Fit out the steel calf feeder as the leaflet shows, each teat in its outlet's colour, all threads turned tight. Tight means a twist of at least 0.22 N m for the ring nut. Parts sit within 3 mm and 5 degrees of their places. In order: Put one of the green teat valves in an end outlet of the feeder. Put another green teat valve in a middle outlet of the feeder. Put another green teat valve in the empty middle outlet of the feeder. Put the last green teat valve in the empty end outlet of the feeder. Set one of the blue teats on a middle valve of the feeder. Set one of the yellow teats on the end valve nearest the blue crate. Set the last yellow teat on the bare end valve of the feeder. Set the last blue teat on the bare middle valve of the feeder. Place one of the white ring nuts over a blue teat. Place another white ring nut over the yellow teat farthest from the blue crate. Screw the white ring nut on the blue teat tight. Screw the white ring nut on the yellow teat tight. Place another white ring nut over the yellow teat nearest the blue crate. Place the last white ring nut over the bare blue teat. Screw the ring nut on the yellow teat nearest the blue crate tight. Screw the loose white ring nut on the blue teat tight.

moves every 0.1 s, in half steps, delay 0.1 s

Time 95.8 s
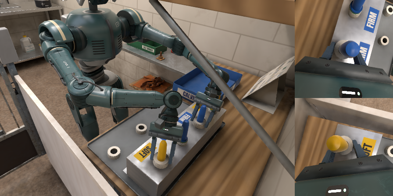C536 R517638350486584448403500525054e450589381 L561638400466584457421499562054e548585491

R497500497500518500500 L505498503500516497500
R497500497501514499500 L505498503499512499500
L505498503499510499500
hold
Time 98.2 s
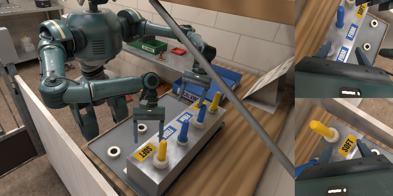C536 R505630363504584446400500493076e431582369 L544616405475584452412501548076e555574506

R456532523500462500500 L412544521501464501500
R455532521500462500500 L414544523501462501500
R455532521501464501500 L414544523500462500500
R455532524501464501500 L414546523500462500500
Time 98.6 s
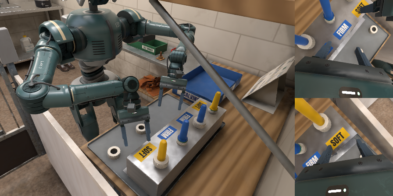C536 R495636368519584449406501466076e416585366 L525626410488584447403501522076e556573509

R455532524500464500500 L414546523501462501500
R452536524500464500500e428496500 L419550521499464501500
R449542527500462500500 L428564518499466501500
R443548529501466499500 L445578514499474501500
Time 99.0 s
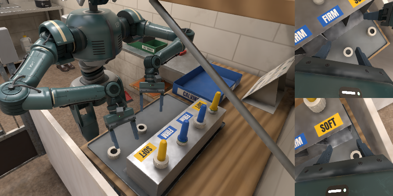C536 R485644373532584456419500442076e401585365 L507636415503584446400501496076e553578501

R440554529501476499500 L470586508500486500500
R447548525500484500500 L490576504
R463536519 L499554501
R480522510 L501530501
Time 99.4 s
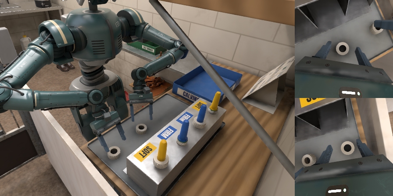C536 R473654379540584463432501427076e386587367 L499653417509584447401500483076e548591496

hold
hold
L500500500
hold
hold
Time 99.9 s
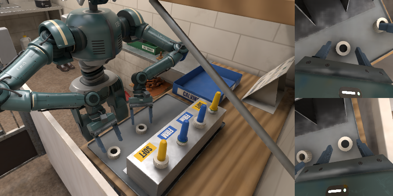C536 R471657380540584463432501426076e384588368 L499657417509584447401500483076e548594496

R502512496500500500492 L499512499500500500492
R505524493 L499526499
R505534490 L499536499
R506536492 L500538497
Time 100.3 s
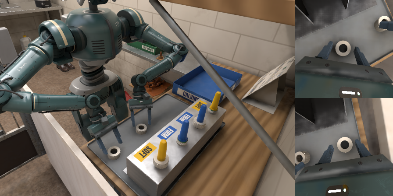C536 R471660379540584463432501426068e385589368 L499660417509584447401500483068e547596496

R503534495 L499534499
R503524497500500500479 L500524500499500499480e496510498
R500514500e509500498 L499516501e499502499
R499506499 L500508500
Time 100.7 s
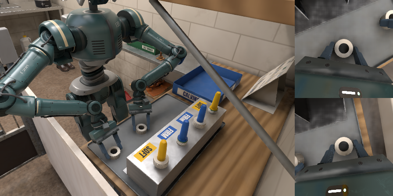C536 R472667378540584464432501426055e387592368 L499667417510584446401501483055e546599496

R500504500
hold
hold
R500490500501500501490 L500492500501498501490
R501476499501498501500 L503478500
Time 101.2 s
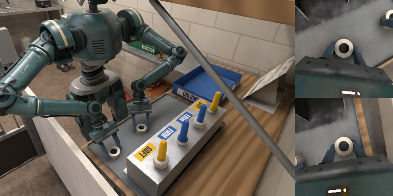C536 R472667378540584463432500426054e387591368 L499667417510584446401501483054e546599496

R511452498500488500500 L510454499500488500500
R518436500497478500500 L520440501500478500500
R525432502499470499500 L528438502500470500500
R528434502500464500500 L532442503500464500500e505478493
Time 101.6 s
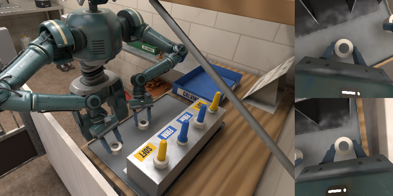C536 R475656378544584468441500419054e385587368 L502657417515584448404500472054e547596496

R528434502500462500500 L532442503500462500500e504476489
R528432502500462500500 L532442503500464500500e504474489
R530434503500462500500 L534446505500464500500
R531434502500464500500 L537448505500464500500
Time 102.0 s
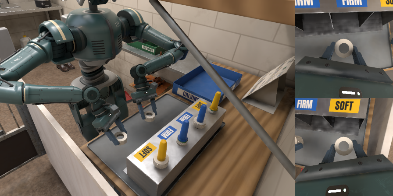C536 R481641379551584482466500406054e383579367 L509644418528584454415500447054e548591494

R533438501500464500500 L542450505500464500500
R534440502500462500500 L545452506500462500500
R538446501500462500500e523474493 L549458507499462499500e499492496
R543450500499462499500 L552462507499464499500e503480497
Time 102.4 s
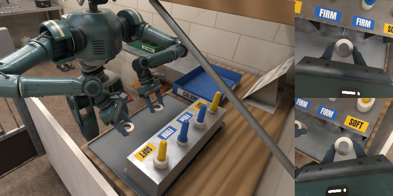C536 R488628379554584496493501400054e384574366 L518634419540584464433500426054e548587493

R548456500499462499500 L558466508500464500500e506476500
R554460500500462500500 L563468508500464500500
R561466500500462500500 L566472508500464500500
R565472498499464499500 L569474509500464500500e505472503
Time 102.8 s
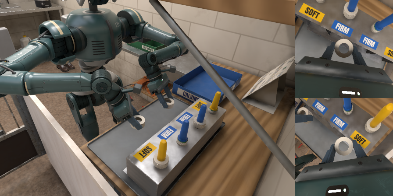C536 R499619379553584512521501402054e393571364 L531627420549584475455500411054e549584493

R568478496497464500500 L572476509500464500500e507462505
R573482495499462501500 L572476509500464500500e504468502
R577484496500462500500 L570476510500462500500
R577484496499464499500 L569476509500464500500e500478497
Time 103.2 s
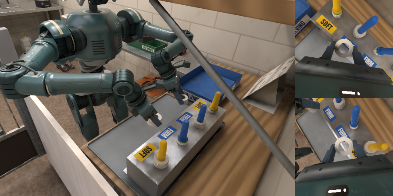C536 R514614378547584526547501412054e410570364 L546621422553584490481500402054e551577494

R573482495499464499500 L567474510499464499500e500468497
R573482495499464499500 L567476510499464499500e499468493
R570484494499466499500 L566478508500464500500e498476491
R567484494499468499500 L563478508500466500500
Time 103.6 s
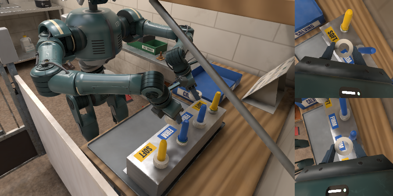C536 R530610378539584538569500428054e432570369 L561617424554584505509500400054e551572494

R553486493497474500500 L563474508499466499500
R537492497499482501500 L565476510500466500500e490472482
R520496496500490500500 L565476510500466500500
L563474508499466499500
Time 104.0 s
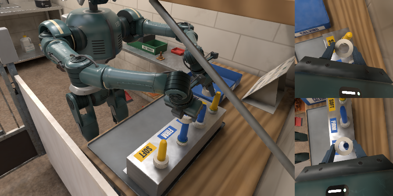C536 R540608377531584544581501441054e452568380 L575612426551584519534500406054e549567491

L551480506499472499500
L534486505501480499500
L518492503501490499500
hold
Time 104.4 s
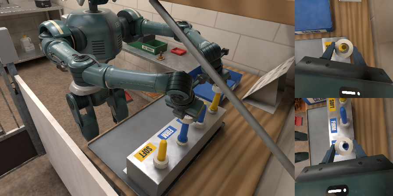C536 R540608377531584544581500442054e454568382 L585608427547584528551500414054e546565486

hold
hold
hold
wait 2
R503510500 L503512500499498501500
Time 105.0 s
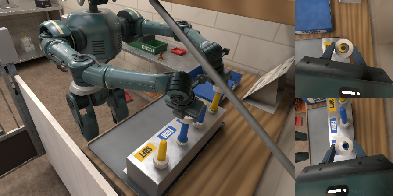C536 R540608377531584544581500442054e454568382 L585608427547584528551500414054e545564485

R503524500499500499500 L506526500
R503540500 L504540499
R500548500 L501550499
R500564500 L500562500
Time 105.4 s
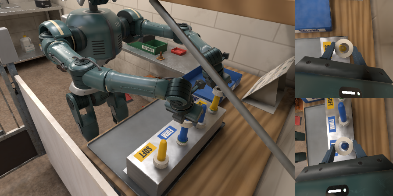C536 R541614377532584544581500442054e454571381 L586614427546584528552500415054e546567485

R500572500 L500572500
R500570500 L500570500
R500556500 L500560500
R500540500 L500542500
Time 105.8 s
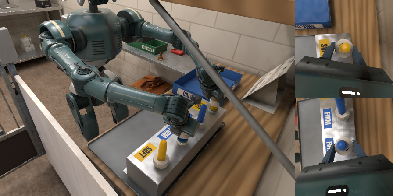C536 R541628377532584544581500442054e454578382 L586628427546584528552500415054e545574485

R500524500 L500526500
R500518500 L500518500
R500516500 L500516500
R500516500 L500516500
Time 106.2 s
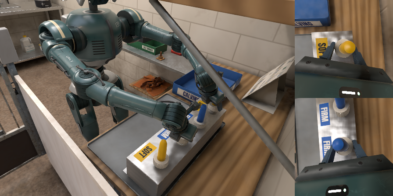C536 R541634377532584544581500442054e454581383 L586634427546584528552500415054e545578484

R500514500 L500514500
R500510500
hold
hold
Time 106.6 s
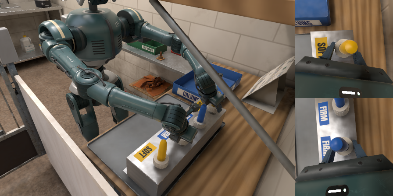C536 R541635377532584544581500442054e455582384 L586636427546584528552500415054e544579484

R501510499499516501500 L501508499500516500500
R501508499499536501500 L501510499500536500500
R501508499500558500500 L503510497500558500500
R500508497500572500500 L504510496500572500500
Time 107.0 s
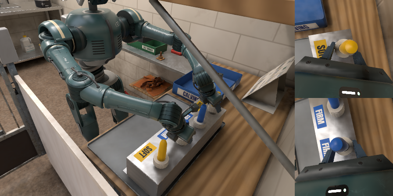C536 R541635377539584538570500428054e450582380 L586636427550584520536500407054e547578487

R500508497500576500500 L504510496500576500500
R500508497501576501500 L504510496500576500500
R499508499501574501500e487458488 L503510497500574500500
R499508499501570501500 L503510497501574501500
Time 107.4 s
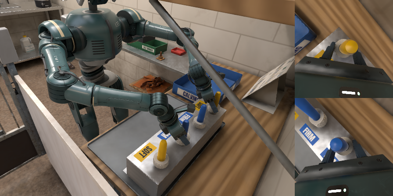C536 R541635376553584511521499402054e439578372 L586636426553584490482500402054e554577503

R497508500501572501500e508478503 L503510497501576501500
R497508500501578501500e519496510 L503510497501578501500
R497508500503582503500 L503512497501580501500
R497508500503582503500 L503512497503582500500
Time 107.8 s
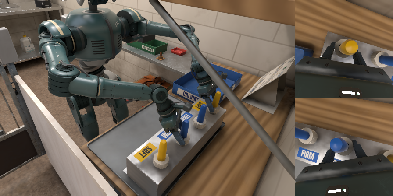C536 R541635375551584481466499406054e440573372 L585636426540584463432499426054e557576517

R497508500503578500500 L501512499503580500500e501500531
R496508498503578500500 L501512499501578499500
R496508498504576502500 L501512499501574499500
R496508498503576500500 L500512500501574499500
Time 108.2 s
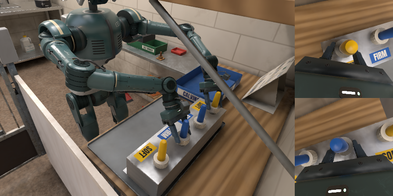C536 R541635375533583456421499439054e451572379 L585636425513584447403499475054e558576525

R496508498503576500500 L500512500501574499500
R496508498503578500500 L500512500501576499500
R496508498503578500500 L500512500501578499500
R496508498501564499500 L501510501501564499500
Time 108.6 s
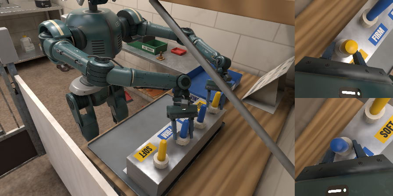C536 R540635375504584445400499491054e464575391 L584636425483584448405500530054e557581520

R497508500501546499500 L501510501501546499500
R497508500501524499500 L501510501501522499500
L501510501501508499500
hold
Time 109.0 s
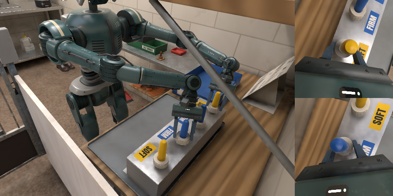C536 R540635375490584446402499518054e471577403 L584636425470584454416500555054e555582509

R500508500501502499500
hold
hold
R500504500501484499510 L503506500501484499510
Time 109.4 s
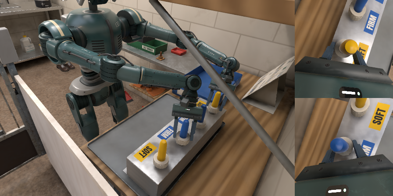C536 R540635375489584446402499518054e472577403 L584636425470584454417500555054e555582509

R500502500501464499500 L504504499501464499500
R501496499501442499500 L506500498500440500500
R501496501501426499500 L504496499500424500500
R501498501500422500500 L503498500499420499500
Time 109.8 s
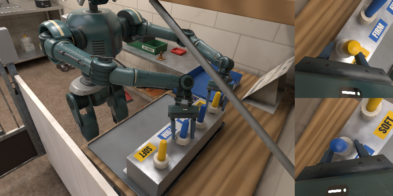C536 R540635375507584446401499486064e465575393 L585637425486584448403500526064e557582517

R503502503500424500500 L503498500499424499500
R503502503500426500500 L503500500499426501500
R501500501501428499500 L503500500499426501500
R501500501501428499500e447490461 L503500500500424500500
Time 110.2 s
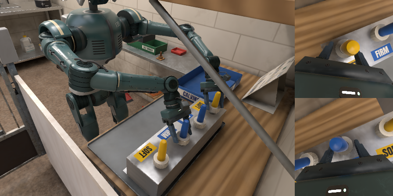C536 R541635375535584458424499435064e452573380 L585636425516584448404500471064e558577525

R503500503500422500500 L504500502500418500500
R503500503500416500500 L504500502499414501500
R503500503500418500500e460506479 L504500502497416500500
R501500501499424499500 L503500503499422499500
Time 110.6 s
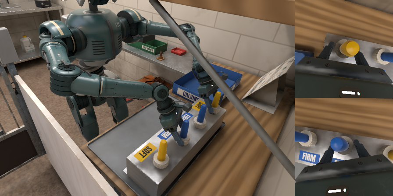C536 R541635376552584485472500404064e441572373 L586636426542584466437500422064e558575519

R501500501499426499500 L501500504500426500500
R500502503500426500500 L500500503500428500500
R500502503499426501500 L500500503500426500500
R500502503497422500500 L500500503499424501500
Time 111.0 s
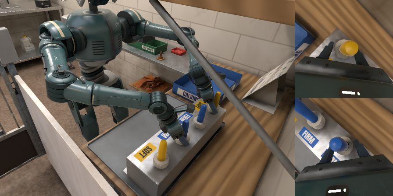C536 R541635376552584515527500404064e438577371 L586636426554584494488500401064e555576505

R500500503497420500500 L498502504499422501500
R498500504500428500500 L497502503500430500500
R500500503500446500486 L497500503500448500486
R500500500499480499500 L499500501500480500500
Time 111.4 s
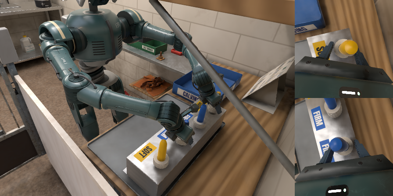C536 R541635377537584539572500431064e448582377 L586637427549584521540500408064e548578490

R500500500499516499500 L501500501500516500500
R499502496499548501500 L503500497499550499500
R500500497500572500500 L504500496501572499500
R501498499501578499500 L504500496500580500495
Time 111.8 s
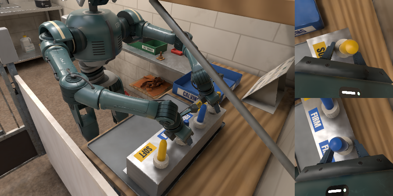C536 R541636376543585531558500419058e446582376 L586636427552584512523500403053e549578492

R501500499501574499500 L504500496500578500500
R500500500501572499500 L503500497500574500500e522488574
R500500500503572500494 L503500497500574500500
R500500500501570501500 L503500497501572499500
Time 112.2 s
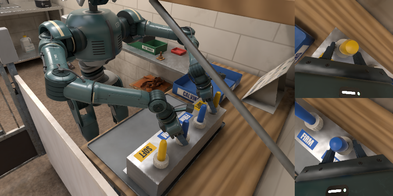C536 R541635376554584503506499400054e438576371 L586636426551584482468500405053e555576508

R500500500501574501500 L503500497501574499500
R499500499503580500500 L503500497500582500500
R499500499503582500500e541512525 L503500497501584499500e505494541
R499500499503580500500 L501500499501578499500
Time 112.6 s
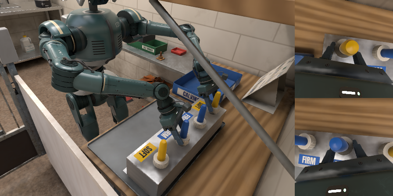C536 R541635375548584473452499412054e443570374 L585636425533584458422499438053e558576521

R499500499503576500500 L501500499500576500500
R499500499503572500500 L501500499500572500500
R496500498503572500500 L501500499499572499500
R497500497501576499500 L500500500499574499500
